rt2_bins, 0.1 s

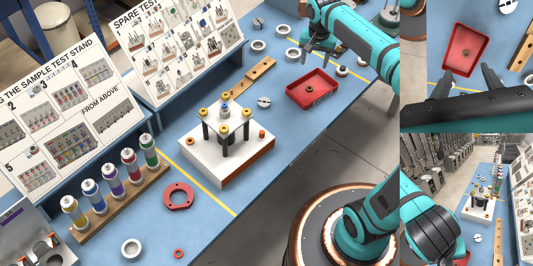R 410 -298 143, 0 -1 -100, 98 19 0, 60. Camera 134 782 1216, 35 -49 -80, -86 -50 -7

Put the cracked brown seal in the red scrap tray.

0 128 128 129 128 128 128 116
